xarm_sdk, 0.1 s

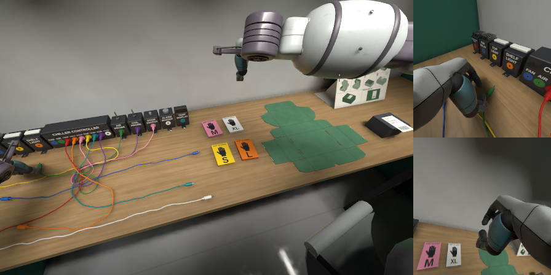R 662 -421 368, 29 -19 -94, 77 -53 35, 6, tips 24 40 133, 26 78 136, 9 54 93. L 874 477 30, 36 -22 -91, -53 -85 0, 6, tips 25 -39 134, 26 -78 136, 9 -54 93. Base. Head -27 47. Camera 182 -36 654, 61 -31 -73, -45 -89 0
right.set_servo_cartesian([661.8, -420.6, 368.4, 159.7, -0.1, 55.7])
right.set_gripper_position(42)
right.move_thumb(24.1, 39.6, 133.1)
right.move_index(26.4, 77.6, 135.9)
right.move_middle(8.8, 54.2, 92.7)
left.set_servo_cartesian([874.2, 476.9, 29.6, -179.9, -24.9, -32.1])
left.set_gripper_position(46)
left.move_thumb(24.5, -39.1, 133.6)
left.move_index(26.5, -77.5, 135.9)
left.move_middle(8.9, -54.3, 92.7)
base.move(0.0, 0.0, 0.0)
head.move(-27.0, 47.0)

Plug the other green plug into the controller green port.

right.set_servo_cartesian([661.4, -420.4, 368.7, 159.7, -0.1, 55.7])
right.set_gripper_position(41)
right.move_thumb(23.5, 39.4, 133.2)
right.move_index(26.4, 77.5, 135.8)
right.move_middle(8.8, 54.3, 92.8)
left.set_servo_cartesian([874.0, 477.2, 29.8, -179.8, -24.8, -32.0])
left.set_gripper_position(44)
left.move_thumb(24.7, -39.2, 133.6)
left.move_index(26.5, -77.4, 135.9)
left.move_middle(8.9, -54.4, 92.5)
base.move(-0.1, 0.1, 0.0)
